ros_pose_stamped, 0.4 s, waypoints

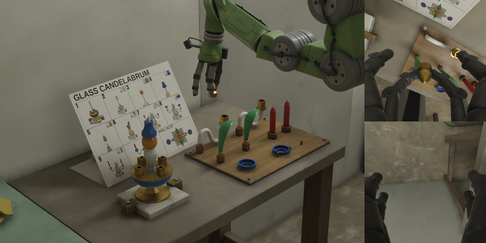R 389 -424 975, 0 0 -100, 6 100 0, 126, tips 18 -74 147, 18 74 147, -18 74 147, -18 -74 147. L 544 178 1032, 13 5 -99, 43 -90 1, 98, tips 18 57 147, 18 -57 147, -18 -15 148, -18 15 148. Base. Camera -709 1431 1692, 68 -62 -40, -68 -73 -3
right_pose: {position: {x: 0.3894, y: -0.4245, z: 0.9747}, orientation: {x: -0.028, y: -1.000, z: -0.002, w: 0.001}}
right_gripper: {position: 0.1261}
right_thumb: {thumb_x: 0.0184, thumb_y: -0.0738, thumb_z: 0.1467}
right_index: {index_x: 0.0184, index_y: 0.0737, index_z: 0.1467}
right_middle: {middle_x: -0.0184, middle_y: 0.0737, middle_z: 0.1467}
right_ring: {ring_x: -0.0184, ring_y: -0.0737, ring_z: 0.1467}
left_pose: {position: {x: 0.5441, y: 0.1776, z: 1.0324}, orientation: {x: -0.973, y: -0.218, z: -0.068, w: 0.013}}
left_gripper: {position: 0.0979}
left_thumb: {thumb_x: 0.0184, thumb_y: 0.0571, thumb_z: 0.1469}
left_index: {index_x: 0.0184, index_y: -0.0568, index_z: 0.1469}
left_middle: {middle_x: -0.0184, middle_y: -0.0149, middle_z: 0.1481}
left_ring: {ring_x: -0.0184, ring_y: 0.0145, ring_z: 0.1483}
base: {forward: 0.0000, left: 0.0000, turn_left: 0.000}

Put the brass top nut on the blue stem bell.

right_pose: {position: {x: 0.3894, y: -0.4247, z: 0.9747}, orientation: {x: -0.028, y: -1.000, z: -0.002, w: 0.001}}
right_index: {index_x: 0.0184, index_y: 0.0736, index_z: 0.1467}
right_middle: {middle_x: -0.0184, middle_y: 0.0736, middle_z: 0.1467}
left_pose: {position: {x: 0.5330, y: 0.2793, z: 1.0571}, orientation: {x: -0.956, y: -0.285, z: -0.066, w: 0.018}}
left_gripper: {position: 0.0980}
left_thumb: {thumb_x: 0.0184, thumb_y: 0.0570, thumb_z: 0.1469}
left_index: {index_x: 0.0184, index_y: -0.0571, index_z: 0.1469}
left_middle: {middle_x: -0.0184, middle_y: 0.0014, middle_z: 0.1413}
left_ring: {ring_x: -0.0184, ring_y: -0.0018, ring_z: 0.1414}
base: {forward: -0.0001, left: -0.0001, turn_left: 0.000}
